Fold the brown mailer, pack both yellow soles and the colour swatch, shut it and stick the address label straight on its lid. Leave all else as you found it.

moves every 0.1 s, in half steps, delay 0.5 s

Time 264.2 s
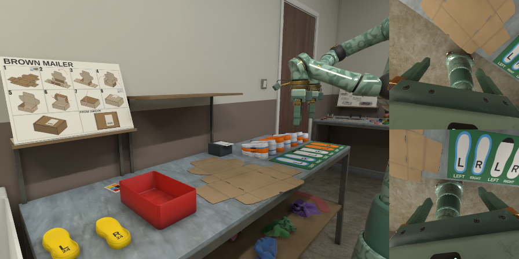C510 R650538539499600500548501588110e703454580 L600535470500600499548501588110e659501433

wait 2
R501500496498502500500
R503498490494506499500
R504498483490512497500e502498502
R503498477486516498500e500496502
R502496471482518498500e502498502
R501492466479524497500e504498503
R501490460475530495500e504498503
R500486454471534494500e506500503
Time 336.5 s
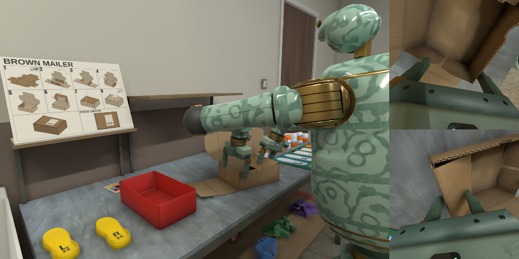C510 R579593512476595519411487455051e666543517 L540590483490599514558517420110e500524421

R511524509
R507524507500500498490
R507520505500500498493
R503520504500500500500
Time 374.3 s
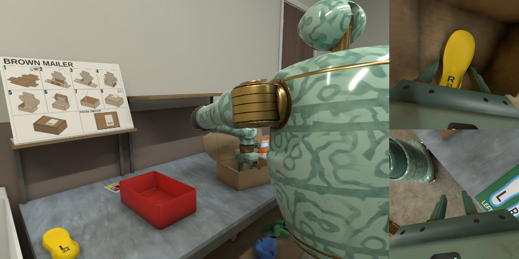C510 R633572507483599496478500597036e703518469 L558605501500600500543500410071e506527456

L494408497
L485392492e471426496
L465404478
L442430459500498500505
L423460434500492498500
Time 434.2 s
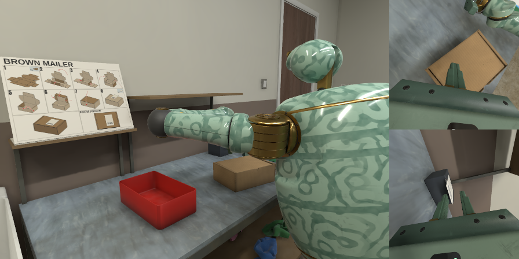C510 R556585590439500580500400500028e649583502 L539573502521582553593500462000e473525426

R486500514500500500488
R493500507
R498500502
hold
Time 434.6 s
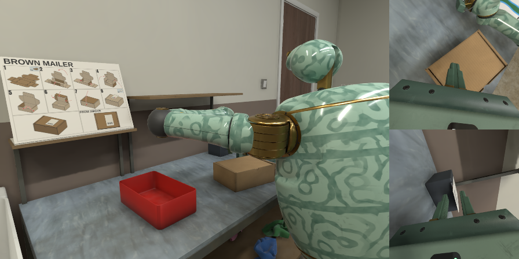C510 R550587597439500579500400500024e635581500 L539573502521582553593500462000e473525426

hold
R500498500500500500484
hold
hold
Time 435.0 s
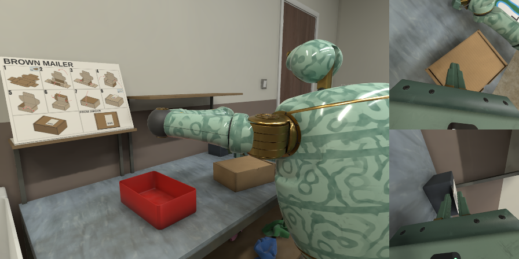C510 R548587598439500579500400500016e629580499 L539573502522582553593500462000e473525426

hold
hold
R502492500500500500500
R502484498
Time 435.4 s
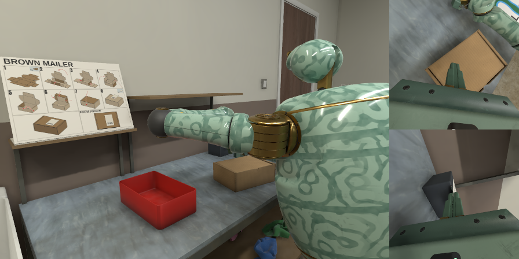C510 R548586598439500579500400500000e628580499 L540573502522582553593500462000e473525426

R504470497
R505464495
R507462493
R507466489
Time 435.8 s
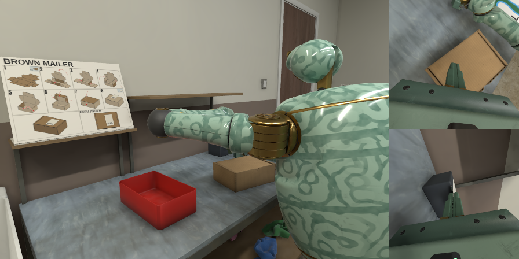C510 R548586598439499579501400500000e629580500 L539573502522582553593500462000e473525426

R511464478500502500500
R515468462
R520470439498502498500
R525470418498504498500
